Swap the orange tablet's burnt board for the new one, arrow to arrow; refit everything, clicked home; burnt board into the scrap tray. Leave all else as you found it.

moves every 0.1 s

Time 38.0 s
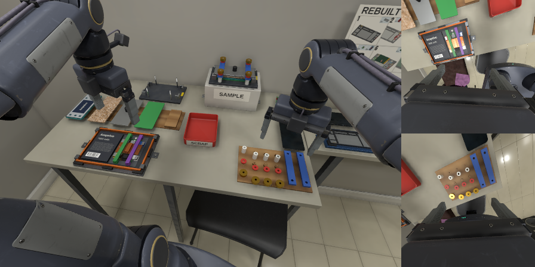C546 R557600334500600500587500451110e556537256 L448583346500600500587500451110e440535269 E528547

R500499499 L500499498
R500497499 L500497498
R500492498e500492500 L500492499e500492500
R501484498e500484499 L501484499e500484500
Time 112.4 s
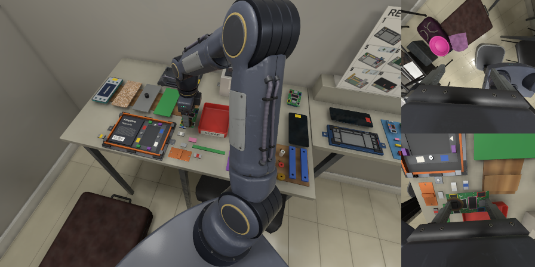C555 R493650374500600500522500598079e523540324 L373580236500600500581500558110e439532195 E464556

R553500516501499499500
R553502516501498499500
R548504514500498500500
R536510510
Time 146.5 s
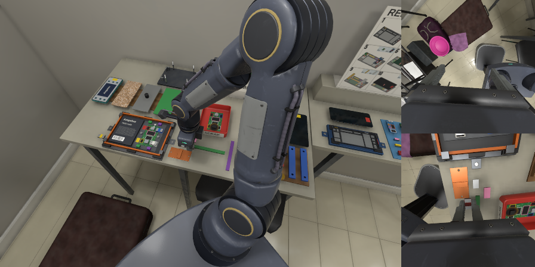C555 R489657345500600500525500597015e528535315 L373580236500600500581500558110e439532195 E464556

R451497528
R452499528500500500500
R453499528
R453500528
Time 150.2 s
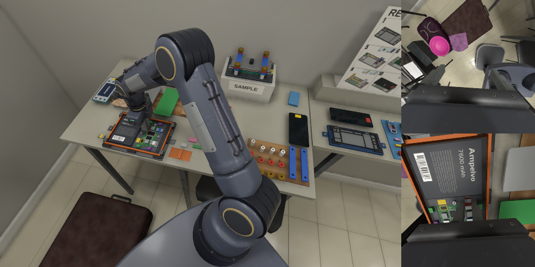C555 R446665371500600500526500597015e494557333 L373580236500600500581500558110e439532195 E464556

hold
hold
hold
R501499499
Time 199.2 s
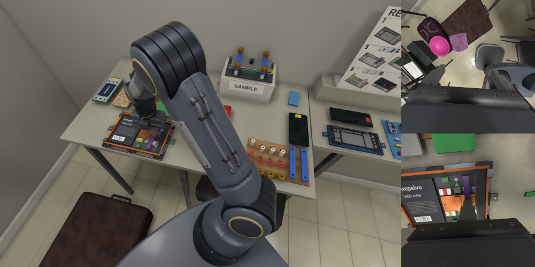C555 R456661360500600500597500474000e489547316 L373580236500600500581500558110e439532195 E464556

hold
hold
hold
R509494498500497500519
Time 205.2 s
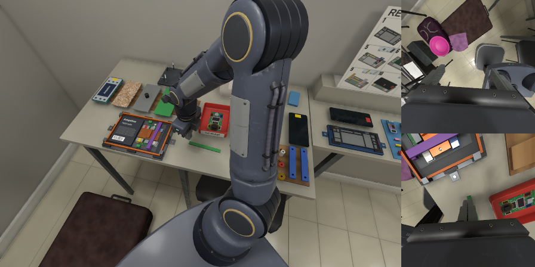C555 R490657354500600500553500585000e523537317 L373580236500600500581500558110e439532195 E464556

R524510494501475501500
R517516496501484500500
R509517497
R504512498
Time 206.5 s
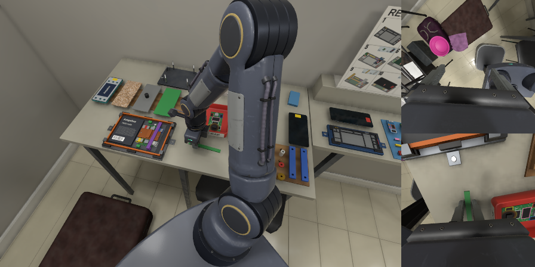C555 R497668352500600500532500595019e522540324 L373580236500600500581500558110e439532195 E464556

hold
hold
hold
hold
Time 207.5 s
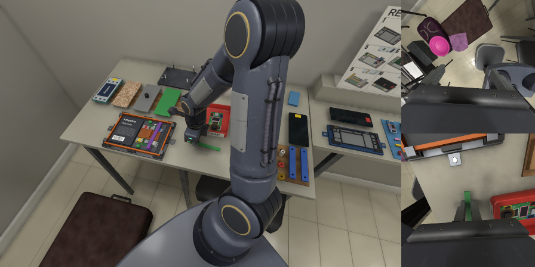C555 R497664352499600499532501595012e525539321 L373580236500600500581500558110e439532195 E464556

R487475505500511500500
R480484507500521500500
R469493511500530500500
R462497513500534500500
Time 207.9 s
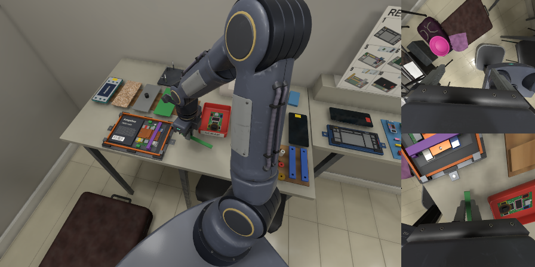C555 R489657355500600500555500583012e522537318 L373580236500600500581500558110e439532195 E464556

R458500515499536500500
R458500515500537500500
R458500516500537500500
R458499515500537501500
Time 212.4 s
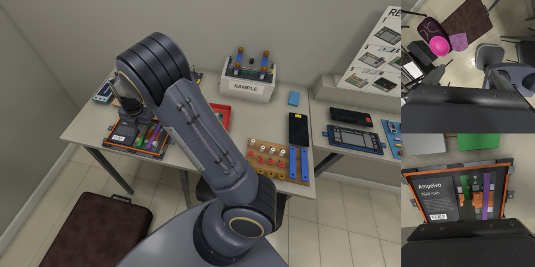C555 R446660363500600501597500474000e483551316 L373580236500600500581500558110e439532195 E464556

R504488516500495500500
R505491521500495501500
R504499519500495500500
R504502512500497500500
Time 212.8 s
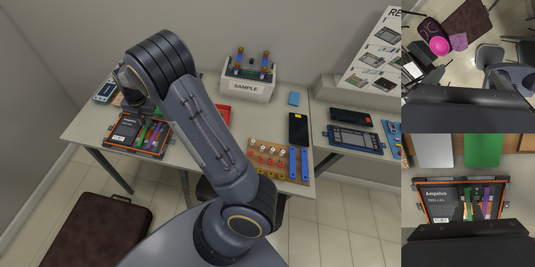C555 R447657371500600500598500481019e485552319 L373580236500600500581500558110e439532195 E464556

R502501504
hold
hold
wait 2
R500505499
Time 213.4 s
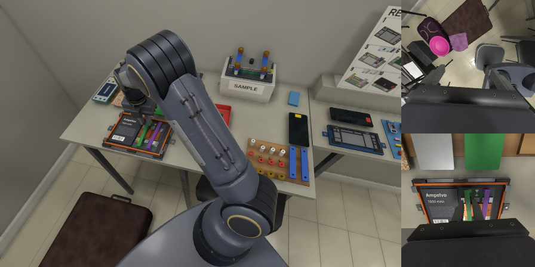C555 R447658371500600500598500482019e485552320 L373580236500600500581500558110e439532195 E464556

R500510499
R500511499499499500500
R501507500
R501503500500500500500
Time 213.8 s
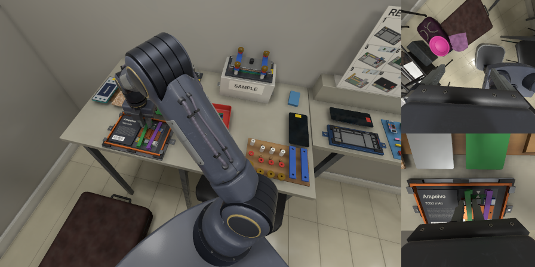C555 R447661371500600500598500483019e484554322 L373580236500600500581500558110e439532195 E464556

R502501500
hold
hold
R501499500500500500481
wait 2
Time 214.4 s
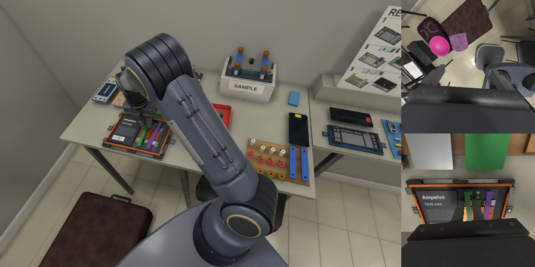C555 R447662371500600500598500482019e483554322 L373580236500600500581500558110e439532195 E464556

hold
hold
hold
hold
R501496499
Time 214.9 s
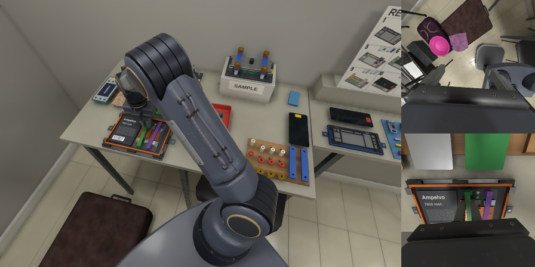C555 R447662371500600500598500482012e483554322 L373580236500600500581500558110e439532195 E464556

R501493499
R502493499500504500500
R503496499500508500500
R503498499500507500500
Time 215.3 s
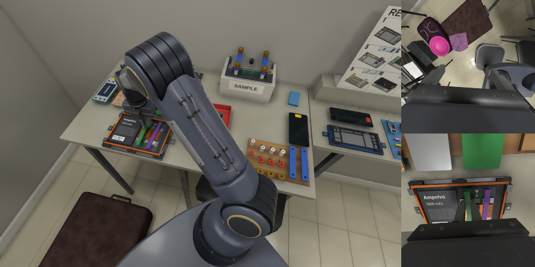C555 R447660371500600500597500477012e484553321 L373580236500600500581500558110e439532195 E464556

hold
hold
hold
R501502501
R501504501500499501500
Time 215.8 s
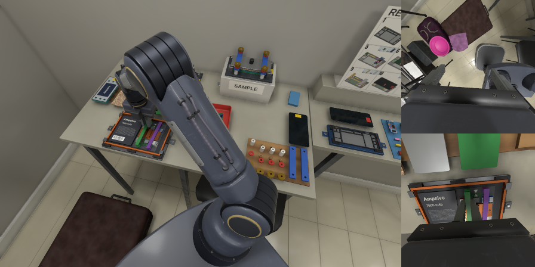C555 R448660371500600500597500474012e484553321 L373580236500600500581500558110e439532195 E464556

R501504501
R501503500
hold
R501501499500500500510
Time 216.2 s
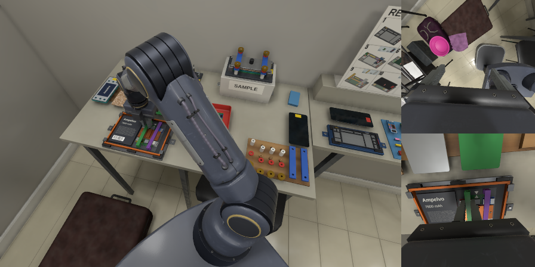C555 R448661372500600500597500475012e484554322 L373580236500600500581500558110e439532195 E464556

R502500500500501500508
hold
R501499500
hold
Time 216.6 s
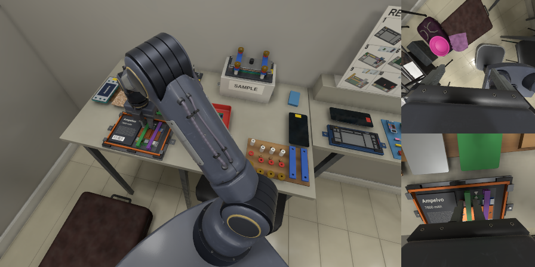C555 R448662372500600500597500474022e484554322 L373580236500600500581500558110e439532195 E464556

R501496499
R501493498
R499493493
R498496487500500500480
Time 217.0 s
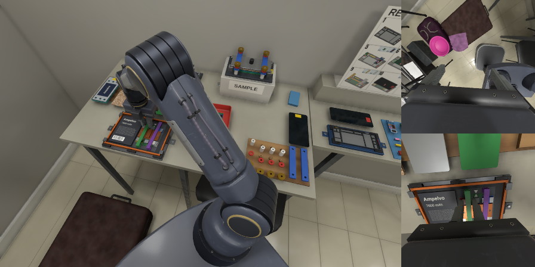C555 R448660371500600500597500474020e484553320 L373580236500600500581500558110e439532195 E464556

R496498480
R496499478
R497500484
R499501494
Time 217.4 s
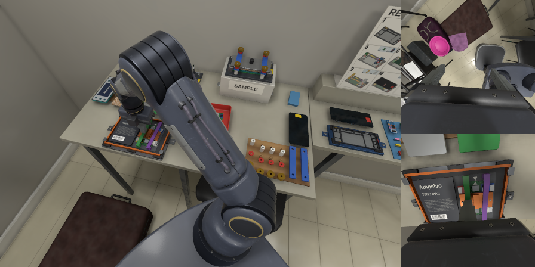C555 R446660363500600500597500474000e484551316 L373580236500600500581500558110e439532195 E464556

hold
R501500500
hold
hold
R501501500
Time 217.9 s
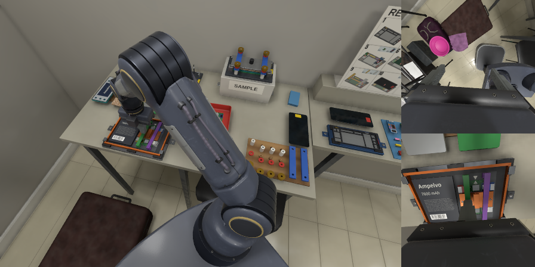C555 R446660363500600500597500474000e483551316 L373580236500600500581500558110e439532195 E464556

R501503500
R501506499
R501508499
R501510499
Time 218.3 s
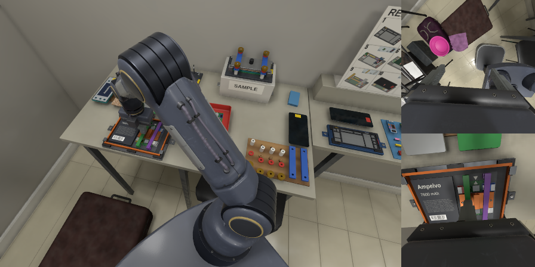C555 R445661363500600500597500474000e483551317 L373580236500600500581500558110e439532195 E464556

R501512499
R501512499
R501513499
R501514499
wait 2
R501509499
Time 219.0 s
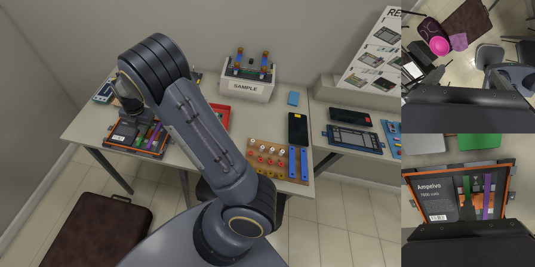C555 R445661364500600500597500474000e482552318 L373580236500600500581500558110e439532196 E464556

R501504499
R501498499
R501491499500500500540
R501479497500500500540
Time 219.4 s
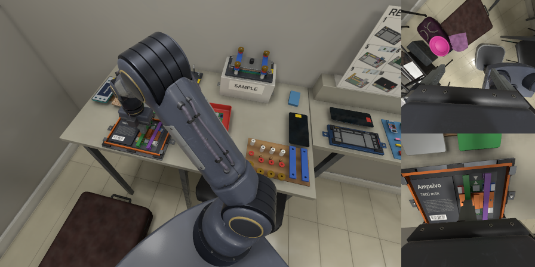C555 R446660363500600500597500474000e483551316 L373580236500600500581500558110e439532195 E464556

R500468495500500500540
R500458493500500501540
R499452492500500501540
R499450492500500500540
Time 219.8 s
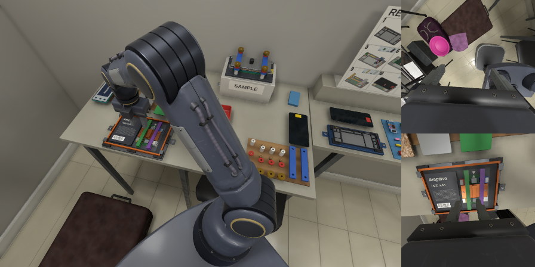C555 R445647361499600500597501474036e490544311 L373580236500600500581500558110e439532195 E464556

R499453493500500499526
R500460494
R500472496
R501485498
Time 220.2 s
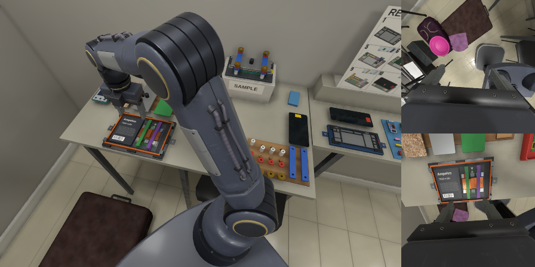C555 R444628359500600500597500474070e495539306 L373580236500600500581500558110e439532195 E464556

hold
hold
hold
hold
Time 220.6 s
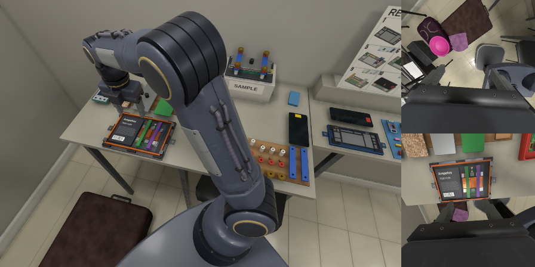C555 R444626358500600500597500474070e495539306 L373580236500600500581500558110e439532195 E464556

hold
hold
hold
hold
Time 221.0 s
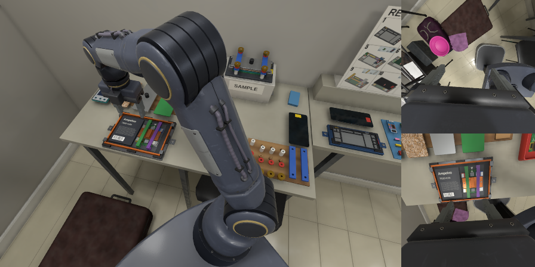C555 R444627358500600500597500474070e495539306 L373580236500600500581500558110e439532195 E464556

done
